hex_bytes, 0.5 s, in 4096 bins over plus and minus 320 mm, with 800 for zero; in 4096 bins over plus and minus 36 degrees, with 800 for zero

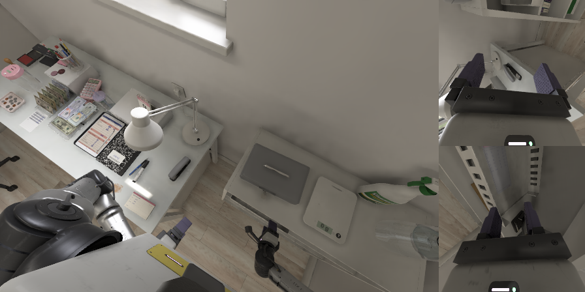R 241 859 -83, 39 65 65, 33 -76 56, 44. L -141 699 -71, 52 57 63, -37 82 -44, 94. Base. Camera 1633, 0 93 36, 100 0 0

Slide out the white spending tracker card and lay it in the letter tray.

8007D36647028028057F2800800800800800800000800800800
